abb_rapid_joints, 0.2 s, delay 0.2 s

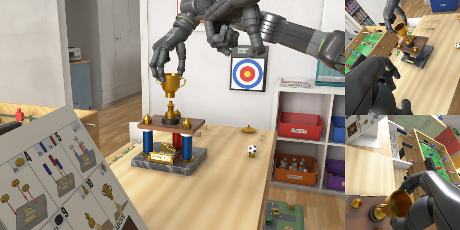R joints 128 60 -106 90 109 -63 -7, 561 -295 1007, 0 0 -100, 81 58 0, 49, tips 15 15 124, 24 79 125, 6 79 125, -10 42 56, -22 42 51. L joints 115 34 -72 99 108 -76 14, 449 24 1080, -12 -6 -99, -50 87 0, 28, tips 16 -17 107, 16 -76 108, 6 -44 74, -10 -40 66, -21 -39 60. Torso joints 189. Base. Camera 596 604 1125, -4 -97 -25, -100 5 0
T_ROB_R: MoveAbsJ [128.4,59.6,-105.8,90.0,108.6,-63.3,-6.7], vmax, fine, tool0;
T_ROB_R: g_MoveTo 48.8;
T_ROB_R: Set_thumb [14.7,15.2,124.4];
T_ROB_R: Set_index [23.8,79.2,125.2];
T_ROB_R: Set_middle [6.3,78.7,124.9];
T_ROB_R: Set_ring [-9.9,42.3,56.2];
T_ROB_R: Set_little [-21.7,41.6,50.9];
T_ROB_L: MoveAbsJ [114.8,33.8,-72.1,99.0,108.2,-76.0,13.7], vmax, fine, tool0;
T_ROB_L: g_MoveTo 27.6;
T_ROB_L: Set_thumb [15.9,-17.2,107.0];
T_ROB_L: Set_index [16.1,-76.1,107.8];
T_ROB_L: Set_middle [6.3,-43.6,73.9];
T_ROB_L: Set_ring [-9.7,-39.9,66.1];
T_ROB_L: Set_little [-21.1,-38.8,59.5];
Set_torso [189.4];
Set_base [0.0,0.0,0.0];

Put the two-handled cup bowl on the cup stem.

T_ROB_R: MoveAbsJ [128.6,59.8,-107.7,90.3,109.0,-62.3,-5.9], vmax, fine, tool0;
T_ROB_R: g_MoveTo 34.3;
T_ROB_R: Set_thumb [16.0,36.7,120.7];
T_ROB_R: Set_index [22.6,66.8,123.3];
T_ROB_R: Set_middle [6.1,68.2,122.2];
T_ROB_R: Set_ring [-10.4,41.8,56.8];
T_ROB_R: Set_little [-21.4,41.6,50.8];
T_ROB_L: MoveAbsJ [114.7,33.8,-72.2,99.0,108.2,-76.0,13.6], vmax, fine, tool0;
T_ROB_L: g_MoveTo 27.5;
T_ROB_L: Set_thumb [15.9,-17.4,107.0];
T_ROB_L: Set_index [16.0,-75.9,107.8];
T_ROB_L: Set_middle [6.3,-43.6,74.0];
T_ROB_L: Set_ring [-9.7,-39.8,66.1];
T_ROB_L: Set_little [-20.9,-38.7,59.6];
Set_base [0.2,-0.1,0.0];
